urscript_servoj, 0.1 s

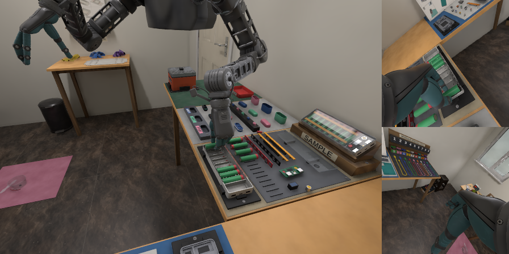R joints 49 18 -50 111 22 -104 54, 529 -36 313, 0 0 -100, 100 0 0, 96, tips 15 -12 123, 21 106 124, 4 106 125, -13 107 122. L joints -44 12 22 130 7 -77 53, 226 422 35, -14 -24 -96, -50 -82 28, 7, tips 15 -32 124, 16 -61 125, 7 -45 63, -10 -43 56. Torso joints 456. Base. Camera 659 715 431, -61 -58 -53, -69 73 0
servoj([0.8565, 0.3158, -0.8651, 1.9428, 0.3769, -1.8231, 0.9479]) # right
rq_move(0) # right
set_thumb([0.015, -0.012, 0.123]) # right
set_index([0.021, 0.106, 0.124]) # right
set_middle([0.004, 0.106, 0.125]) # right
set_ring([-0.013, 0.107, 0.122]) # right
servoj([-0.7654, 0.2119, 0.3815, 2.2729, 0.1236, -1.3504, 0.9164]) # left
rq_move(238) # left
set_thumb([0.015, -0.032, 0.124]) # left
set_index([0.016, -0.061, 0.125]) # left
set_middle([0.007, -0.045, 0.063]) # left
set_ring([-0.010, -0.043, 0.056]) # left
set_torso([0.456])
set_base([0.000, 0.000, 0.0000])

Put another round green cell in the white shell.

servoj([-0.7696, 0.2180, 0.3831, 2.2809, 0.1291, -1.3551, 0.9211]) # left
rq_move(227) # left
set_thumb([0.016, -0.029, 0.124]) # left
set_index([0.016, -0.064, 0.125]) # left
set_middle([0.007, -0.045, 0.062]) # left
set_base([0.000, 0.000, -0.0005])
